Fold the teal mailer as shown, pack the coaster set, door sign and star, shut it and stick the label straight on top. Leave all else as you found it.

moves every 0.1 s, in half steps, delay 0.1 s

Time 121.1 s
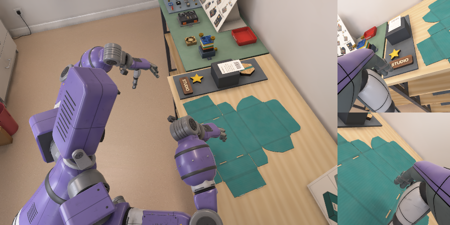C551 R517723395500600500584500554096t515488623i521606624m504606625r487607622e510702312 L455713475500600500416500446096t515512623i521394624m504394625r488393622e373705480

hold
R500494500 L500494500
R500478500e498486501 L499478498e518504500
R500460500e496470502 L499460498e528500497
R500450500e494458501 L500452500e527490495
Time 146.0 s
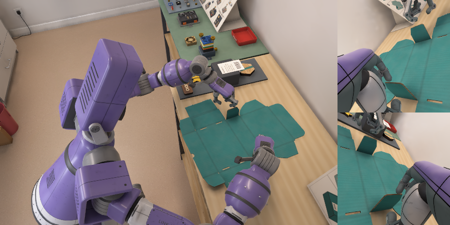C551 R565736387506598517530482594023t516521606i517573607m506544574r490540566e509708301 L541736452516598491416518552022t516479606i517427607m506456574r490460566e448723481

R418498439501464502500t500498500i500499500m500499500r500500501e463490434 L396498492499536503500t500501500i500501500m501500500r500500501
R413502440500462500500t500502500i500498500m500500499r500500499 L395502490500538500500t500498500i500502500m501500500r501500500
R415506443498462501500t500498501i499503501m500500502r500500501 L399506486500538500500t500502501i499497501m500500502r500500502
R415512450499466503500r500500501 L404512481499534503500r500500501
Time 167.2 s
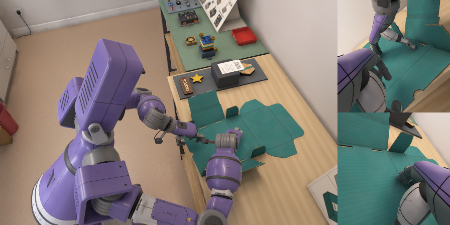C551 R542754408502600501543498590096t514477617i521615618m504616619r487617615e512713314 L502747410514599501401514493027t517482606i516424608m506456575r490460566e446738471

hold
hold
L504500503
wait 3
L503516494501498486500t500498500i500501499
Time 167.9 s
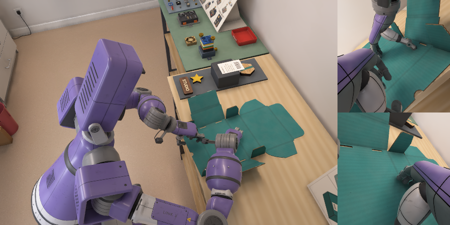C551 R542754408502600501543498590096t514477617i521615618m504616619r487617615e512713314 L502747411514599501401514493027t517482606i516424608m506456575r490460566e446738471

L505528484502498474500t500497500i501504499m500500499r500500499
L503534485502500474500t500499500i500502500m500500499r500500499
L503532489501500481500t500499500i500502500
L503532496t500495499i500505499m500500498r500500498
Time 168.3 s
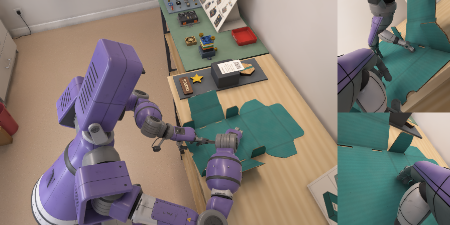C551 R542754408502600501543498590096t514477617i521615618m504616619r487617615e512713314 L504752408529596502405529493023t517480606i517427607m506456574r490460565e441741471

L504528500t500501500i500501500m500500501r500500501
L511520503t500497500i500503500m500500499r500499500
L516508505t500501501i499497501m500500501r500500501
L512500505m500500501r500500501
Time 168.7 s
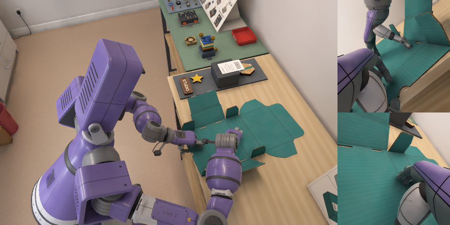C551 R542754408502600501543498590096t514477617i521615618m504616619r487617615e512713314 L505757408531595503405531493020t516478606i517430607m506456573r490459565e438744471

hold
L506492503t499500500i500499500
L506482503
L508478502t499499499e517488502
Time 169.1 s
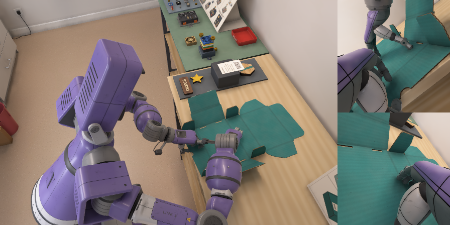C551 R542754408502600501543498590096t514477617i521615618m503616619r487617615e512713314 L506756408531595502405531493024t517480607i516427608m506456574r490460566e438743471

L508478502
L509474504
L512468505t499497498
L517466507
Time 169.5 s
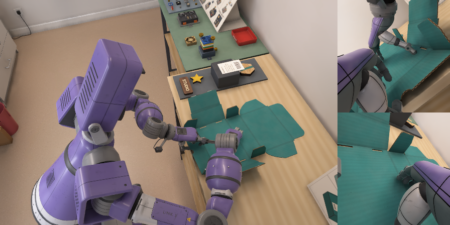C551 R542754408502600501544498590096t514478617i521615618m503616619r487617615e512713314 L506751409531595503405531493024t517481608i517427608m506456574r490460566e441741471

L522464507t498496498
L527466508t498495498
L530470509
L532476513t499495497
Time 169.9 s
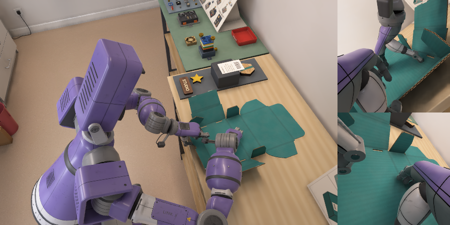C551 R542754408502600501544498590096t514478617i521615618m503617618r487617615e512713314 L510744410531595502405531493024t516481607i517427608m506456574r490460566e445739471

L534478513e518480504
L536484513t500495498e516480505
L538488512499500503500
L536496513499500512500
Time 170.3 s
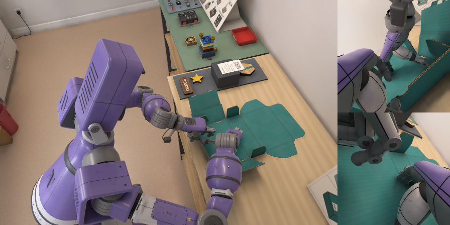C551 R542754408502600501544498590096t514478617i521615618m503617618r487617615e512713314 L516741412531595503405531493021t516478605i517427608m506456574r490460566e449735471

L535502511498500522500t500497500
L533508512498500526500t500498500
L532508510498500526500t500499501
L523506508498500517500t500498501
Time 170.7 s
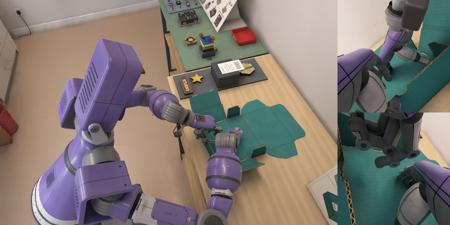C551 R542754408502600501544499590096t513478617i521615618m502619618r487617615e512713314 L522741414516599501402516492021t516478605i517427608m506456574r490460566e454732470

hold
hold
L503504501t500500501i500497500
L481492494t498506504i498493502
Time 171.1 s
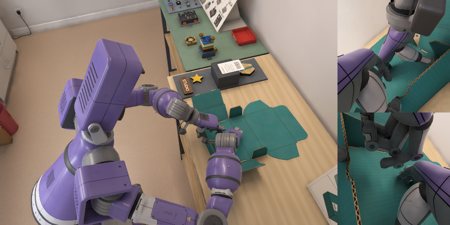C551 R542754408502600501544499590096t512478617i521615618m502619618r487617615e512713314 L523741415511599501401511492023t516479606i517427608m506456574r490460566e456730469

L457478487501500502500t500502502i500498500
L448466491500504504500t497507505i499495504
L452458503500508509500t496510509i500495508e505464522
L464454513499512514500t499508507e509436538
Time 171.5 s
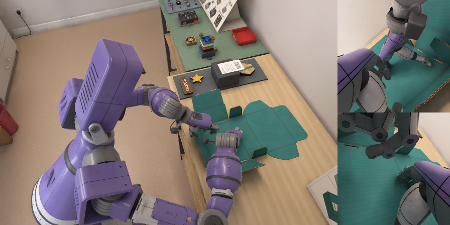C551 R542754408501600501544499590096t513478617i521615618m503619618r487617615e513713314 L515736413509600501401509494032t515485611i515420611m506456574r490460566e456730469

L476452515500514516500t501503503i500496505e510426540
L488468511499510512500t501500501e506450524
Lt501500500
L501500502499500503500
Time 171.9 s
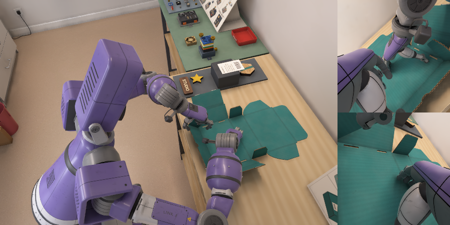C551 R542754409502600501544499590096t513478617i521615618m503619618r487617615e513713314 L510728416501600500400501501041t514491617i515415618m506456574r490460566e458717476

hold
Lt500501500i500499500
Lt500505502i500493500m500499504r500500501
Lt501520504i501478499m499488524r499498515
Lt501535497i504468495m498454540r497475542
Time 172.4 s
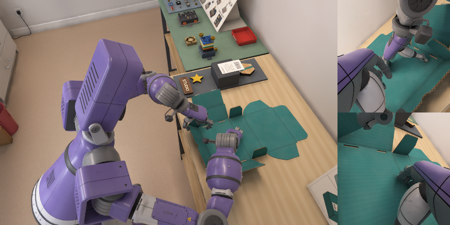C551 R542754408501600501544499590096t513478617i521615618m503619618r487617615e513713314 L510728416500600500400500501042t515492617i515414618m506456575r490460566e458717476

Lt500536489i506467490m498423529r497439545
Lt499524487i505477489m499427506r498414518
Li502489493r500435496
Lr501469489
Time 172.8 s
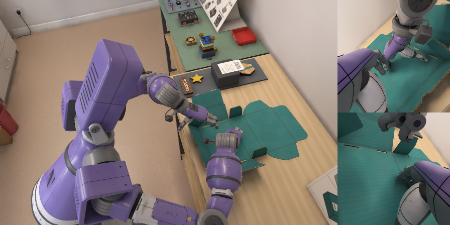C551 R542754408501600501544499590096t513478617i521615618m503619618r487617615e513713314 L510728416500600500400500501096t516531612i521374610m504384615r487401616e458717476

Lt500502497r501491495
Lt500497503i500502503m500503503r500502503
Lt500490508i500508507m500509507r500510508
L502502499t500488510i500511510m500512510r500513510e498488505
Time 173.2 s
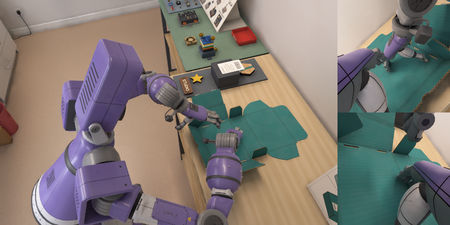C551 R542754408501600501544499590096t513478617i521615618m503619618r487617615e513713314 L510728416500600500400500501096t515536607i521371607m504370609r488370606e458717476

L502504499t500490507i500513509m500512509r500513509e497482511
L501504502t500493504i500513509m500511508r500512508e497484511
L500504500i500513508m500512507r500513506e498492505
Lt500497502i500512506m500512505r500513503
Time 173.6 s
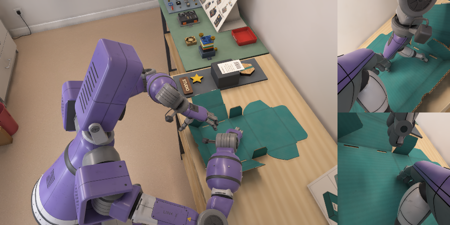C551 R542754408501600501544499590096t513478617i521615618m503619618r487617615e512713314 L510729416500600500400500501096t515523617i521385619m504385620r488387618e457714478

L501502502t500496502i500514503m500512502r500512501
L501504502t500493504i500511502m500511501r500511500
Lt500491504i500509500m500512500r500513500
L500506500t500488504i500510500m500513500r500511500
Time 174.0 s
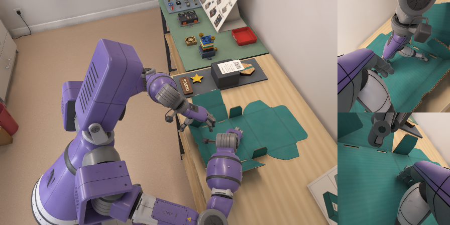C551 R542754408501600501544499590096t513478617i521615618m503619618r487617615e512713314 L510729416500600500400500501096t515517621i521403625m504400625r488403621e457714478

L496508502500506500500t500488502i500510500m500510500r500505500
L493514504500510500500t500491501i500505500r500502500
L497532504500508500500t500489500i500502500r500501500
L502554504
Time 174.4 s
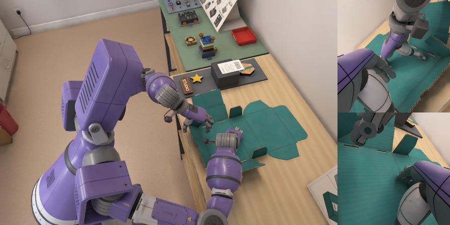C551 R542754408501600501544499590096t513478617i521615618m503619618r487617615e512713314 L509731416500600500400500505074t515503625i521414625m504413625r488413621e455715479

L505566502t500497501i500504500m500502500
L508562502t500500499i500501500m500501500
L522538507t500497500
L538512512501500502500t500498499
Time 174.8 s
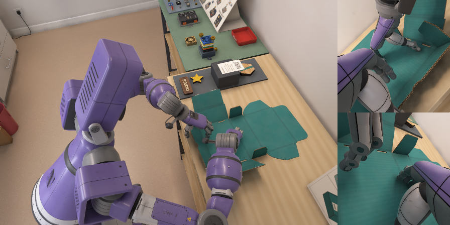C551 R542754408501600501544499590096t513478617i521615618m503619618r487617615e512713314 L510743417500600500400500506066t515496625i521416625m504415625r488414621e450722480

L548494513500500509500t500499500i501500500
L549488515500500518500t500493500i500505500m500503500r500507500
L541492512502500529500t500486501i500508500m500504500
L528500506503500535500t500486500
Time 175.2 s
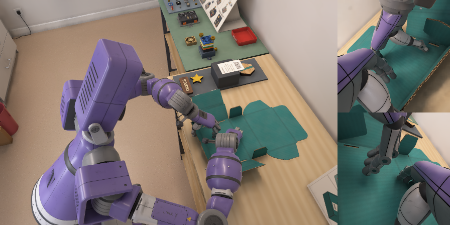C551 R542754408502600501544499590096t513478617i521615618m503619618r487617615e512713314 L518743419493600500400493506066t516497624i521416625m504415625r488415621e455720477

L514512501502500538500t499498500i500495500m500497500r500495500
L506520499502500538500
L502524499503500535500t499503500
L499528498503500530500
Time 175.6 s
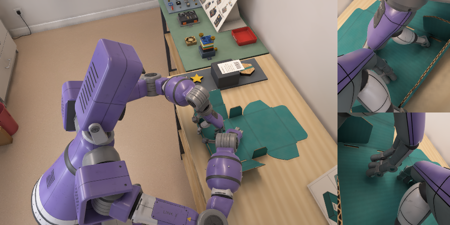C551 R542754408502600501544499590096t513478617i521615618m503619618r487617615e512713314 L521745420467594502406467506061t515492624i521417626m504415625r488416621e463716471

L500528500501500520500e511498487
L501530502
L501528502t500492500
L499532503t500493501i500501500m500501500r500504500
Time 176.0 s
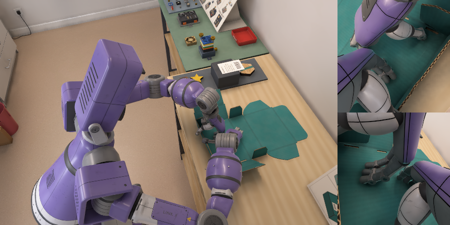C551 R542754408502600501544499590096t513478617i521615618m503619618r487617615e513713314 L520748420453588503412453506068t515499624i521416625m504414625r488414621e467715467

L496530502t500489501i500502500r500506500
Lt500491501i500499501
Lt500493501
Lt500497500i500496501m500496501
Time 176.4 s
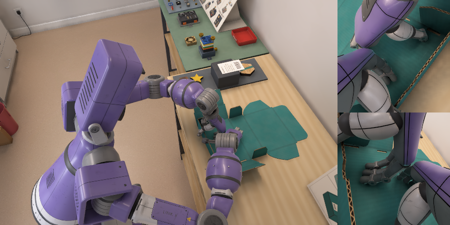C551 R542754408501600501544499590096t513478617i521615618m503619618r487617615e513713314 L521749420455590502411455506059t515495624i521422624m504419624r488419621e466715467

R499512498t501499500i500501500 Lt500499500i500495501
R502492499t504498499i500502499m501498500r500501499
R506464499t502500500i500497501m501496502r500497502
R520430499t501509505i500491505m501491505r500491505e511460503 Lt500498500i500494501m500495501
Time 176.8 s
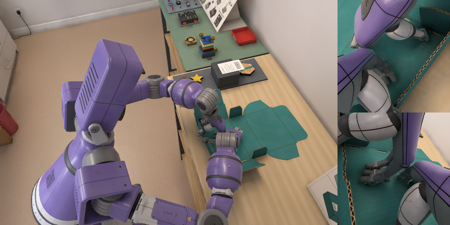C551 R542753408501600500543500590096t515477617i521617618m504618618r487618615e513713314 L521749420456590502410456506060t515496624i521422625m504420624r488420621e466716467

R528408494502498499500t499512507i500489507m500489507r500488506
R533402485503496501500t500510505i500490506m500488505r500488504 Lt500498500
R531406472503492501500t500509503i500488503m500488502r500490502
R525418448504482498500t500511501i500489501m500489500r500489501
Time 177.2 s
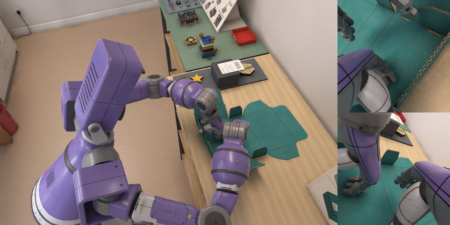C551 R547734406501600501541498591096t515488623i521605625m504605625r487604621e515704314 L521749420456590502410456506061t515496624i521422625m504420624r488420621e466715467

R518430427504472498500t500510501i500491500m500488500r500487500
R515444413504466500500i501494498m500488500r500488500
R515450408506462499500t500508500i501492499m500488500r500488500 Lt500498501
R514462402506458499500t500512500i500489500m500488500r500488500
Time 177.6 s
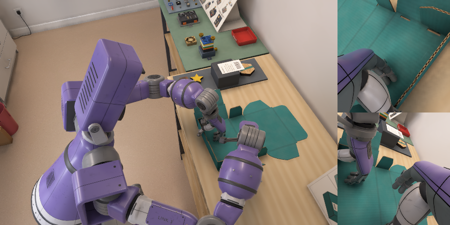C551 R551720390501600505521495598076t515499624i521591625m504589625r487589622e513699306 L521749420456590502410456506061t515497624i521422625m504420624r488420621e466715467

R512476399505456502500t500511500i500487500m500488500r500489500e482488458
R513494396505456502500t500511500i500489500m500495500r500495500
R514508395507460501500t500510500i500495500m500496500r500497500
R515526397505466502500t500502500
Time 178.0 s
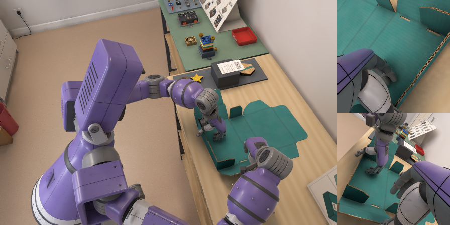C551 R553715369500599511490489599049t515513625i521577625m504578625r487577622e509697296 L521749420456590502410456506062t516498624i521422625m504420624r488420621e466715467

R515538408504474503500t501510498i500493499m500494499
R509530445502484504500t500502500i500499500m500499500
R504514482t500508499i500496500m500498500
R503504501t500498501i500503501m500502501
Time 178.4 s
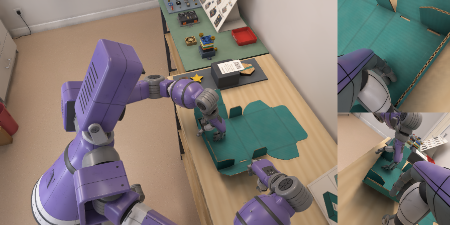C551 R555720353497599514475485596037t515521624i521572625m504573625r487576622e506699291 L521749420456590502410456505062t515498624i521422625m504420624r488420621e466715467

Ri500502500
R503508501497500499500
R501540506492500498500
R498570517487502498500t500497500i500502500m500502500r500501500
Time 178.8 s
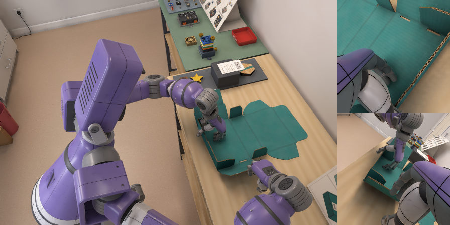C551 R555721353497599513474487596041t515519625i521575625m504575626r487576622e506700292 L521749420456590502410456506062t516498624i521422625m504419624r488420621e466715467

R489554540500500500500t500492500i500508500m500507500r500507500
R483522561515500503500t500498500i500502500m500502500r500502500e500516504
R481500567526500507500t500495500i500505500m500506500r500505500
R482496564530500509500t500498500i500501500m500503500r500501500
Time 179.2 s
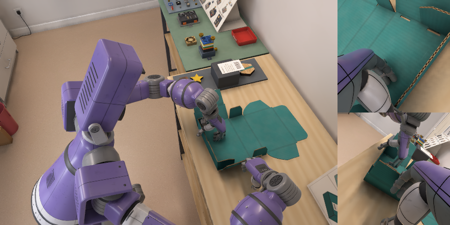C551 R552730362496599516475484595050t515514625i521579625m504579626r487580622e505704292 L521749420456590502410456506062t516498624i521422625m504419624r488420621e466715467

R484504563534500509500t500493500i500507500m500510499r500507500
R485514565537500510500t500498500i500502500m500505499r500502500
R484524568537500510500t500494500i500506500m500509499r500506500
R486528568534500509500t500497500i500502500m500505500r500503500
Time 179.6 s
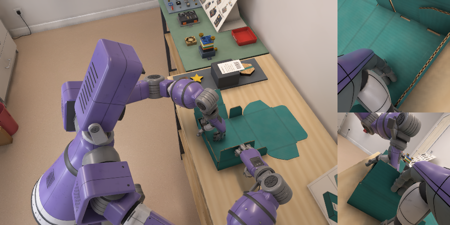C551 R548731377490591540477459588061t515510625i521584625m504586625r487585622e505711294 L521749420456590502410456506062t516498624i521422625m504419624r488420621e466715467

R493528563529500507500i500502500r500502500
R500522552518500504500t500502500i500499500m500499501r500497500
R501516540m500496501e506510520
R497510529496500500500t500504500i500497500m500495500r500495500
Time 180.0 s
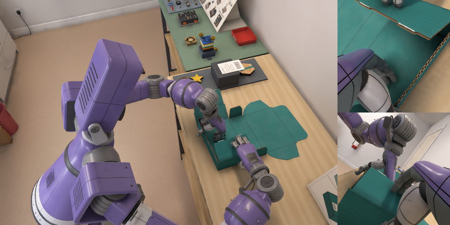C551 R546735388486582555479443579065t515507625i521584625m504590625r487587622e504720300 L521749420456590502410456505062t516498624i521422625m504419624r488420621e466715467

R497506520482500496500m500495500
R499508512471500493500t500503500i500496500m500495500r500495500
R503508505470502491500t500503500i500497500m500495500
R502508504474502493500t500503500m500495500
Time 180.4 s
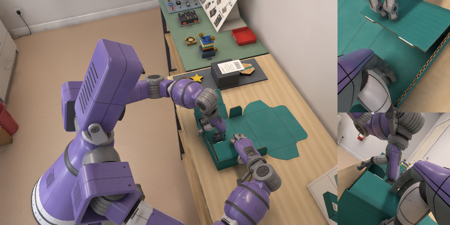C551 R545736392488588546477452585057t515511625i521581625m504584625r487581622e507717302 L521749420456590502410456506062t516498624i521422625m504419624r488420621e466715467

R503510501477500494500t500504500m500495500
R501510502479500495500t500505500i500496500m500498500
Rt501513498i500492499m500495499
Rt501517497i500490499m500493499
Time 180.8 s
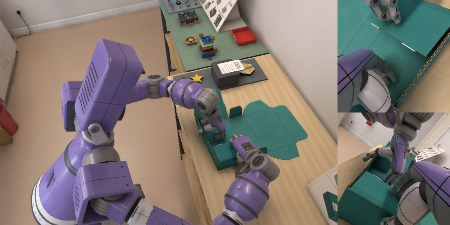C551 R545738392493595529476470592048t515517625i521578625m504581626r487579622e509713304 L521749420456590502410456506062t516498624i521422625m504419624r488420621e466715467

Rt499497500i500501500m500498500
Rt499493500i500505500
Rt499492501i500506501
Rt500497500i500502500
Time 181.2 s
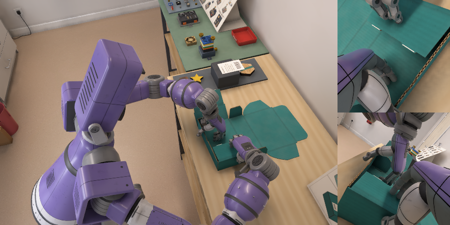C551 R545738392493595529476470592046t515516624i521578625m504577625r487579622e509712304 L521749420456590502410456506062t516498624i521422625m504419624r488420621e466715467

Rm500502501
L492524502502500504500
Rt500501500 L492510502501500493500i500493501m500495501r500499500
L489490501499500478500i500491501m500493501r500494500
L487454498499504464500t499503500i500486501m500488501r500486500
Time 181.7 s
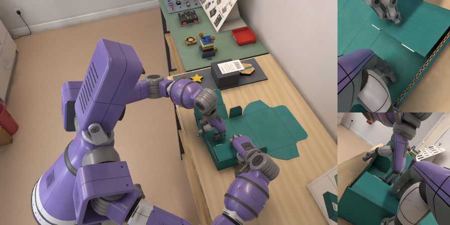C551 R545738392493595529476470592049t515515624i521578625m504578625r487579622e509712304 L521749420459591502409459505063t516497625i521421625m504418625r488420621e465716468

L489422497496508459500t499500500i500494500m500495500r500492500
L510414502496518466500t500505500i500493500m500493500r500491500
R502500499t500497500i500503500m500503500r500503500 L536426513495528473500t500509500i500490500m500490500r500490500
R503490496503500501500t500495500i500504500m500505500r500504500 L560458523495540478500t500514498i500486498m500485500r500485500
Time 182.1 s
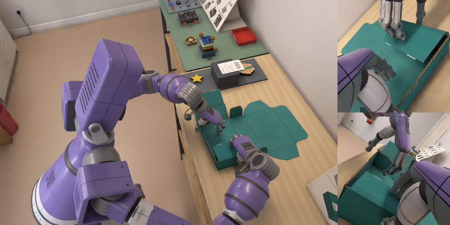C551 R545738392493595529476470592049t515515624i521578625m504579626r487579622e509712304 L521736419485599502402484512074t515498625i521409626m504408625r488408622e460714475

R502474492505500502500t500497500i500502500m500504500r500502500 L568496530495548482500t500516495i500485495m500484497r500484497
R502460487503504501500t500495500i500505500m500507499r500504500 L560528527496542488500t500517492i500487493m500486494r500487495
R500448484500508500500r500504500 L546550519496528493500t499511494i500488494m500489494r500491495
R495436482496516500500e497464472 L530570509497514495500t500506496r500493496e491528496
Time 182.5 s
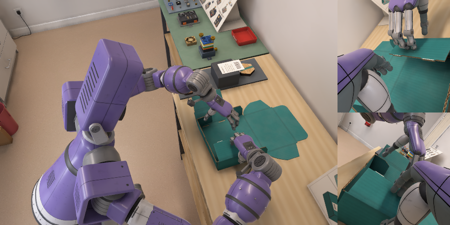C551 R546733390493595531477468592057t515511624i521582625m504584625r487583622e509711302 L535733425498600501409498542096t515517620i521391622m504389623r488389619e459713476

R488430482490524498500m500499500e492456464 L517580502t500502499r500496498
R471442488487536500500m500498501e487456459 L507570501
R458462497483548502500m500498501 L502556499
R444482505480556504500 L499548498
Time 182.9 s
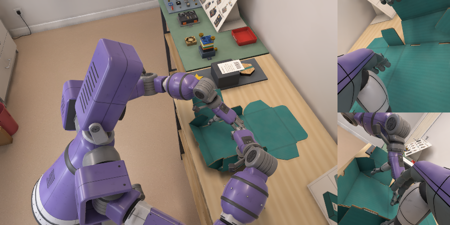C551 R544721387497596527490472596063t515508624i521586625m504587625r487586622e507703295 L539746426500600500412500548096t515523617i521384618m504383619r488383616e457719475

R437492513480558504500m500499500 L499544498
R436500520480560506500 L500528500
R443510526483558507500
R452522533488558507500
